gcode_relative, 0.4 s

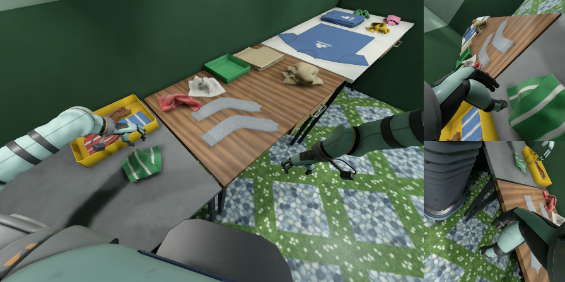R 422 -209 853, 0 -24 -97, 2 97 -24, 53, tips 13 7 104, 18 72 106, 3 72 105. L 390 405 892, 0 -1 -100, -84 55 0, 31, tips 13 -17 105, 18 -61 106, 4 -61 106. Base. Head 14 49. Camera 120 20 1382, 56 16 -81, 25 -97 -2

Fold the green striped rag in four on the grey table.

T1 G91 G1 X0.0 Y0.0 Z0.0 A0.0 B0.0 C0.0 S53.0
T2 G91 G1 X-31.2 Y-41.6 Z-18.0 A-1.2 B0.5 C1.5 S31.0
